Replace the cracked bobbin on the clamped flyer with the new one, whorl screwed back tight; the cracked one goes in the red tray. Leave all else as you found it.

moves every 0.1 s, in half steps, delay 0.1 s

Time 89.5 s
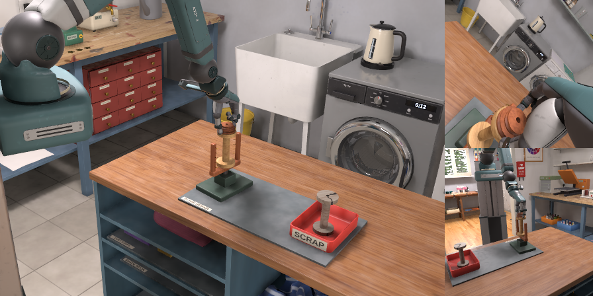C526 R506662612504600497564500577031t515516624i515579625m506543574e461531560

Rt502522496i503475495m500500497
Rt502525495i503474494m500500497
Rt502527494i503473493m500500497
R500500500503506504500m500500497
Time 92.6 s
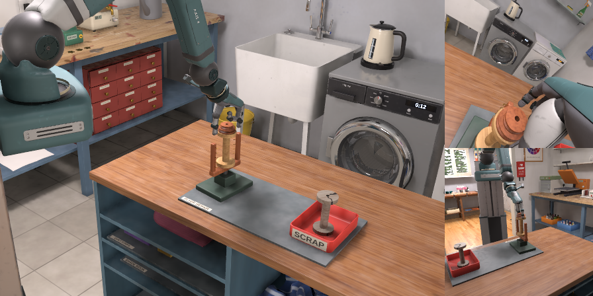C526 R506662611492599511582500557053t513501624i516595625m506543569e462531559

Rm500500505
hold
Ri500499500
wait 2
R500496500
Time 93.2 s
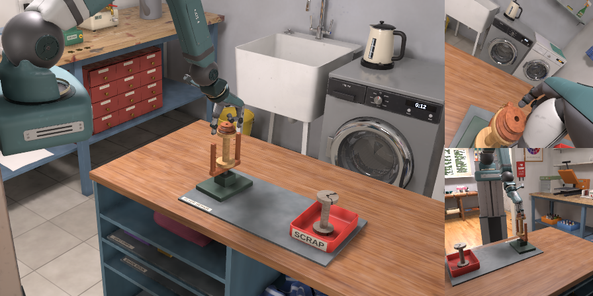C526 R507662611492599511582500557052t515501624i515592625m506543574e462531559

R500484500
R500470500
R498452499
R497436496501500498500
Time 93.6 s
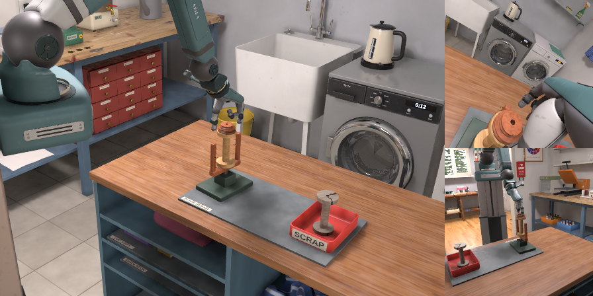C526 R507656611492599511582500557052t515501624i515592625m506543574e460526557

R486428483505500496500
R471430469508500493500
R454442450511500488500
R442454439516500483500
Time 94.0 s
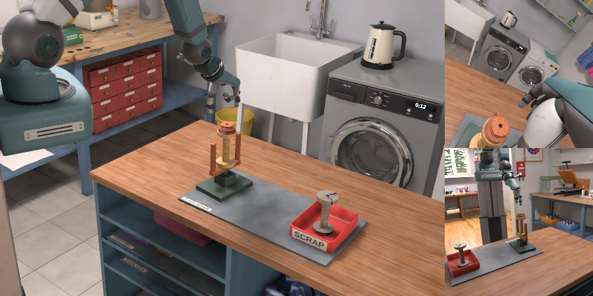C526 R501641605498599516582492557052t515501624i515592625m506543574e453513550

R442466439516500483500
R450474446514502487500
R464484460509502491500
R477490476506500494500
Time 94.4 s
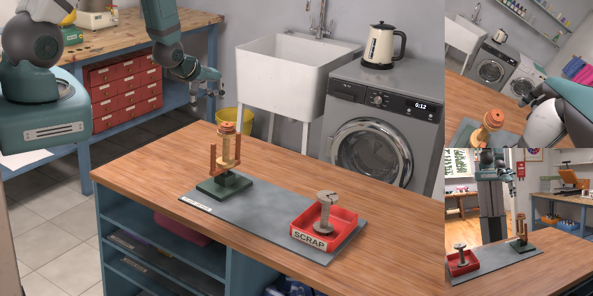C526 R491635594508596527581478555052t515501624i515592625m506543574e448507545

R488494489
hold
hold
hold
